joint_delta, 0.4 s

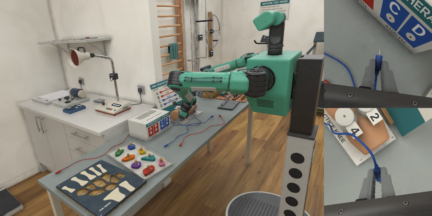R joints 87 50 -103 74 -79 57 -46, 730 -376 142, 24 23 -94, 90 -43 12, 11. L joints 92 14 -125 89 61 -69 123, 657 101 66, 42 29 -86, 56 -83 0, 11. Torso joints 718. Base. Camera -245 1338 747, 60 -72 -34, -79 -61 -8

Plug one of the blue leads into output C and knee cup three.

R491527531588546370568489 L513552507540460540408489 T497 B500500500
